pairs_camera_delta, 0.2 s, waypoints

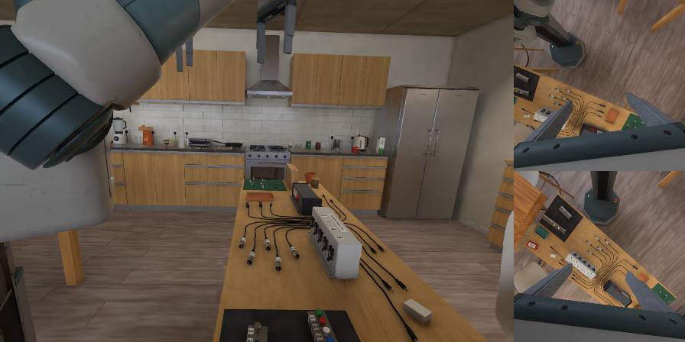R 51 -362 711, -3 98 21, -54 -19 82, 128. L -300 -436 949, -3 98 21, -54 -19 82, 128. Base. Camera 453, 3 -98 -21

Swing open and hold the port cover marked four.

R: position x=+0 y=+0 z=+0 rotation rx=+0.1 ry=+0.0 rz=+0.0 | L: position x=+0 y=+0 z=-1 rotation rx=+0.1 ry=+0.0 rz=+0.0 | base forward=+0 left=+0 turn_left=+0.0
